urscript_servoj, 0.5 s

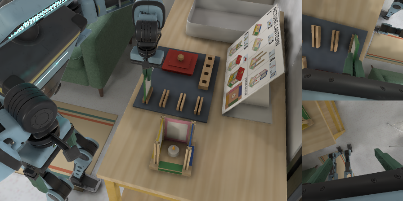R joints 150 60 -89 125 -61 103 -111, 365 -256 292, 0 0 -100, 0 -100 0, 110. L joints 122 65 -91 136 92 -90 -12, 367 258 121, 1 0 -100, -99 -12 0, 3. Torso joints 386. Base. Camera 695 -487 904, -26 61 -75, 92 39 0
servoj([2.6096, 1.0400, -1.5587, 2.1839, -1.0616, 1.7944, -1.9372]) # right
rq_move(0) # right
servoj([2.1231, 1.1266, -1.5853, 2.3650, 1.6087, -1.5735, -0.2079]) # left
rq_move(248) # left
set_torso([0.386])
set_base([0.000, 0.000, 0.0000])

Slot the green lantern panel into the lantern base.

servoj([2.6056, 1.0404, -1.5612, 2.1854, -1.0649, 1.7914, -1.9377]) # right
servoj([2.2896, 0.9730, -1.4909, 2.2250, 1.8350, -1.6916, 0.0324]) # left
rq_move(255) # left
set_torso([0.387])
